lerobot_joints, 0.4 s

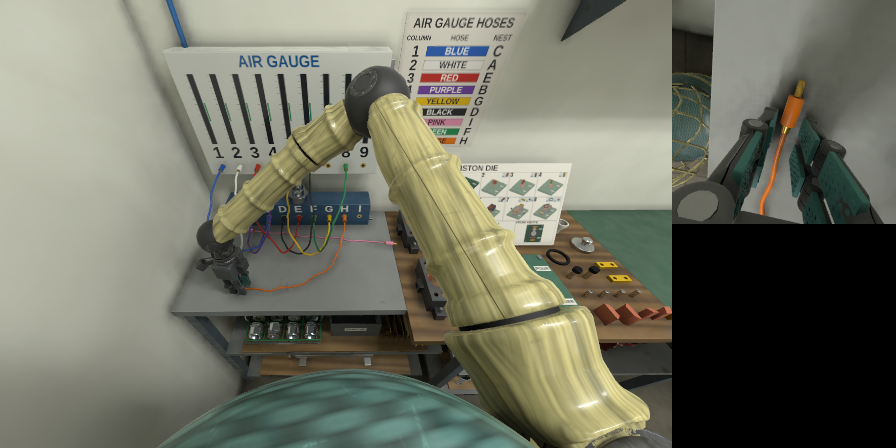R joints 110 -2 52 102 -74 -49 19, 599 205 884, 1 2 -100, 95 -30 0, 24. Torso joints 712. Base. Camera 130 -16 1563, 70 -14 -70, -19 -98 0
{"j1.pos": 109.9, "j2.pos": -1.9, "j3.pos": 52.3, "j4.pos": 101.5, "j5.pos": -74.4, "j6.pos": -49.0, "j7.pos": 18.8, "grip.pos": 22, "t1.pos": 711.6, "forward.pos": 0.0, "left.pos": 0.0, "turn_left.pos": 0.0}

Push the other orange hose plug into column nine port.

{"j1.pos": 109.8, "j2.pos": -2.1, "j3.pos": 52.0, "j4.pos": 101.4, "j5.pos": -74.6, "j6.pos": -48.7, "j7.pos": 18.9, "grip.pos": 0, "t1.pos": 711.6, "forward.pos": 0.0, "left.pos": 0.0, "turn_left.pos": 0.0}
